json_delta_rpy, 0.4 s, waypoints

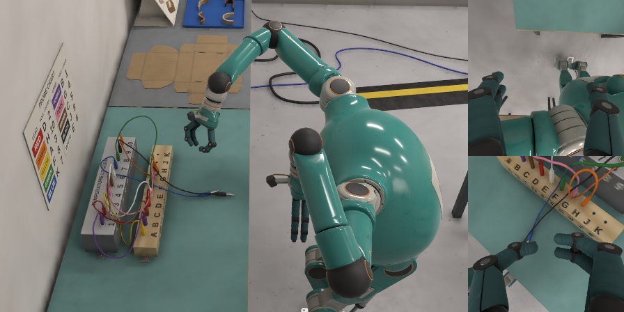R 525 -145 157, 31 36 -88, 70 -71 -5, 22, tips 0 -20 129, 12 19 130, -12 19 130. L 224 291 350, 0 0 -100, 0 -100 0, 126, tips 0 75 145, 12 -74 147, -12 -74 147. Base. Camera 344 1255 1449, 3 -73 -69, -100 -4 0

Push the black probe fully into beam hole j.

{"right": {"position": {"x": -46.6, "y": 41.6, "z": -22.3}, "rotation": {"roll": -9.6, "pitch": 12.3, "yaw": -27.1}, "thumb": {"thumb_x": 0.0, "thumb_y": -0.5, "thumb_z": 0.0}, "index": {"index_x": 0.0, "index_y": 0.8, "index_z": -0.1}, "middle": {"middle_x": 0.0, "middle_y": -0.8, "middle_z": -0.1}}, "left": {"position": {"x": 0.1, "y": 0.0, "z": -0.4}, "rotation": {"roll": -0.1, "pitch": 0.0, "yaw": 0.0}}, "base": {"forward": 0.0, "left": -0.1, "turn_left": 0.0}}
